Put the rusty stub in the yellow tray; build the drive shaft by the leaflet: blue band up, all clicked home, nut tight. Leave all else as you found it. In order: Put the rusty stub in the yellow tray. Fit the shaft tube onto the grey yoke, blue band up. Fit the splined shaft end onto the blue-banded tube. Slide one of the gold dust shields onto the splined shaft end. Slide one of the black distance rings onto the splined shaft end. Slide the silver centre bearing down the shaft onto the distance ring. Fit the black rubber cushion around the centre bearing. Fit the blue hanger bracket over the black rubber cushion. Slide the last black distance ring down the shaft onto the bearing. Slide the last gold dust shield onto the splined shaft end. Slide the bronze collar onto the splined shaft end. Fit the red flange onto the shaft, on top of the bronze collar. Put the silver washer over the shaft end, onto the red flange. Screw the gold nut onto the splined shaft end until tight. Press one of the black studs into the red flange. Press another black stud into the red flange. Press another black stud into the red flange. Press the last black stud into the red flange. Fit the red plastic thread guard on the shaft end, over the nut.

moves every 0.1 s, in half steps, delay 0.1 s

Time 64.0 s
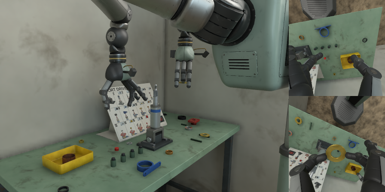C509 R544521484500600500479500402043t500467630i523578645m500528631r477578645e594426534 L479536452500600500420500440074t500547645i523398629m500455647r477400632e463442383

B526480522
B535473530
B542468537
B547464541
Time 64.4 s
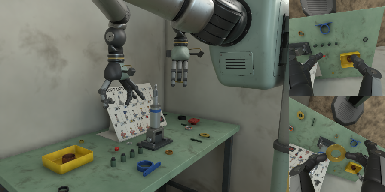C509 R539521493500600501485500401043t500467630i523578645m500528631r477578645e586426547 L476536456500600500424500435074t500547645i523398629m500455647r477400632e464442388

B550462543
B549463543
B547465541
B542469537
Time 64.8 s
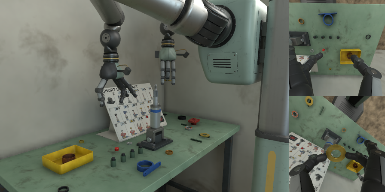C509 R528521512500600500498500400043t500467630i523578645m500528631r477578645e567426570 L470536467500600500433500426074t500547645i523398629m500455647r477400632e467442397

B535473531
B525480523
B515488514
hold
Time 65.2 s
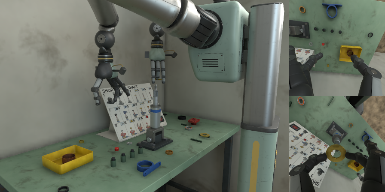C509 R517521524500600500507500400043t500467630i523578645m500528631r477578645e552426585 L464536474500600500440500420074t500547645i523398629m500455647r477400632e468442403

hold
hold
hold
hold
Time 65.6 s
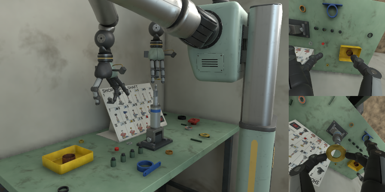C509 R517521524499600500508500400043t500467630i523578645m500528631r477578645e550426587 L464536473500600500441500419074t500547645i523398629m500455647r477400632e469442403

hold
hold
Rt500504499m500491496
hold
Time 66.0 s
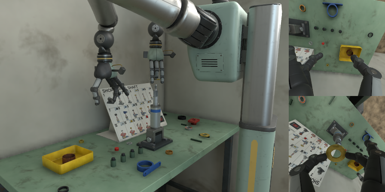C509 R517521525500600500508500400043t500467630i523578645m500528631r477578645e550426587 L463536474500600500441500420074t500547645i523398629m500455647r477400632e468442404

hold
R506510496502500498500
R511522491504500498500
R509536491504500498500
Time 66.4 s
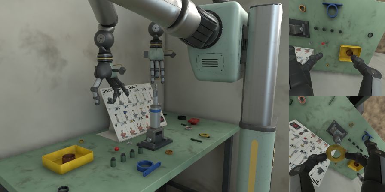C509 R517522524500600501508501400043t500466630i523578645m500527630r477578645e549426586 L464536474500600500441500419074t500547645i523398629m500455647r477400632e468442404

R507548492
R504558496
R504558500
R504546502
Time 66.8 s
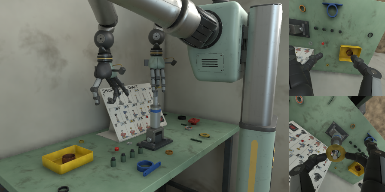C509 R518532522501600503508503400043t500466630i523578645m500527630r477578645e543432583 L463536474500600500441500419074t500547645i523398629m500455647r477400632e468442404

R504530500t500505498m500495499
R504516500t500501499i500520488m500508503r500520488
hold
Rt500499501
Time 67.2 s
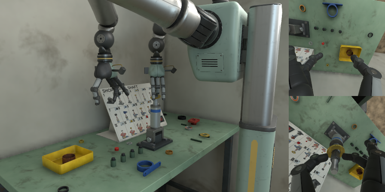C509 R518540522501600503508503400035t500470628i523586641m500523629r477586641e540437583 L464536474500600500441500420074t500547645i523398629m500455647r477400632e468442404

Ri500511492m500504501r500511492
Ri500507494r500507494
R502500500500522500500
R504500500500554502500
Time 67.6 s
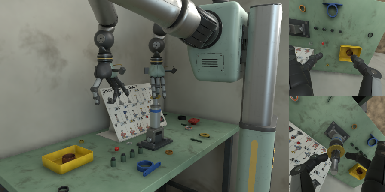C509 R518540522501600503506502400041t500469629i523602630m500528630r477602630e540437584 L464536474500600500441500419074t500547645i523398629m500455647r477400632e468442404

R504498500500572502500
R504498502500576502500i500502498r500502498e500502498
R502498500502576502500e503480490
R502498500502574502500i500502498r500502498
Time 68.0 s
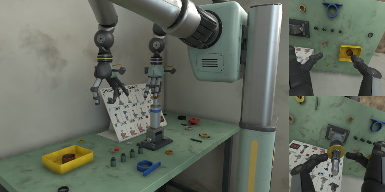C509 R518540522501600502461503408041t500469629i523598633m500529630r477598633e540439584 L463536474500600500441500419074t500547645i523398629m500455647r477400632e468442404

R500500500498554502500r500505496e502502504
R496504502494524502500
R496506504i500502498
R502508504
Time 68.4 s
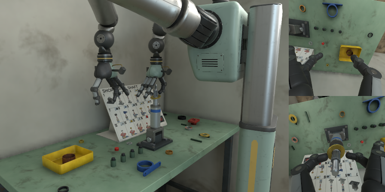C509 R517540522500600501429501429041t500469629i523597634m500529630r477599632e541437584 L464536474500600500441500419074t500547645i523398629m500455647r477400632e468442404

R504508500i500503497
R504508498
R502508500i500505496
R502508502
